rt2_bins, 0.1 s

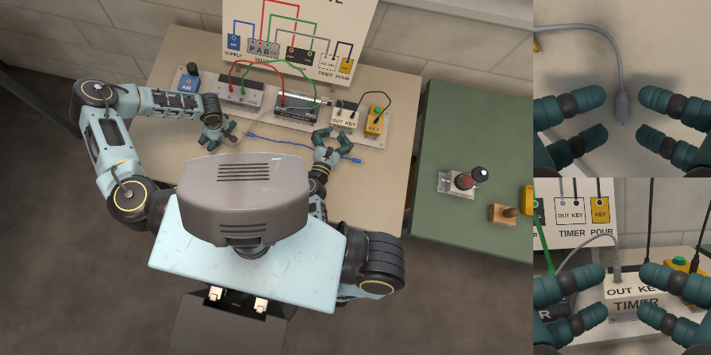R 499 -151 103, 99 -14 0, -14 -99 0, 23, tips 19 -19 109, 19 20 109, -19 20 109, -19 -20 109. L 405 228 31, 0 0 -100, -90 45 0, 22, tips 19 19 109, 19 -19 109, -19 -19 109, -19 19 109. Base. Camera 1 -36 1136, 27 6 -96, 24 -97 0

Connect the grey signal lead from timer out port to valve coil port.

0 128 128 128 128 128 128 203 128 128 128 128 128 128 128 128 128 128 128 128 127 127 123 128 128 128 206 128 128 128 128 128 128 128 128 128 128 128 128 128 128 128
